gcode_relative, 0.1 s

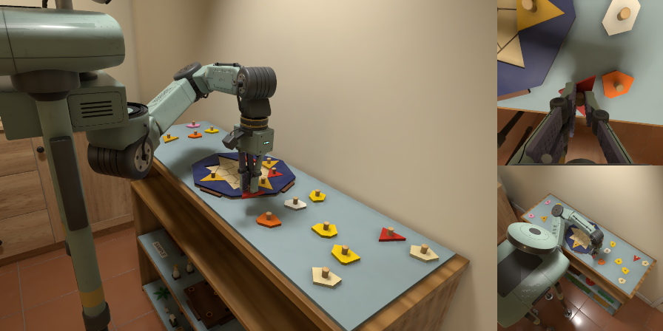R 486 -154 85, 0 -1 -100, 17 -98 1, 11. Base. Camera 71 -745 457, 52 75 -41, 84 -55 5

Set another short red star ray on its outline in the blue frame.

G91 G1 X3.8 Y27.2 Z0.1 A0.0 B-0.1 C5.2 S0.0
